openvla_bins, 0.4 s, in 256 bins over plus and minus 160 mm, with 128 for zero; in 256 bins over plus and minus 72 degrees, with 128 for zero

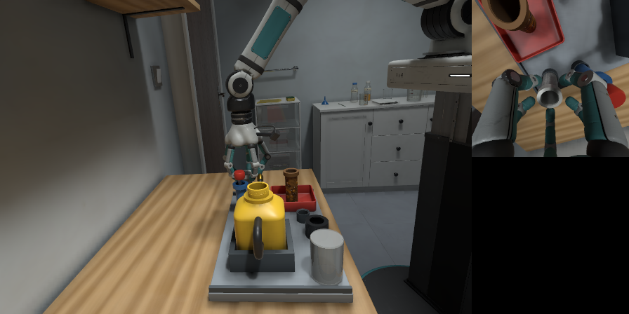R 31 45 820, 9 95 30, -99 11 -6, 57, tips 0 -37 146, 35 -11 146, 21 30 146, -22 30 146, -35 -11 146. Camera 415, -9 -95 -30

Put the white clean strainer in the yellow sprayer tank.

128 128 128 128 126 127 63 128 134 128 119 131 128 124 122 128 132 122 128 136 131 128
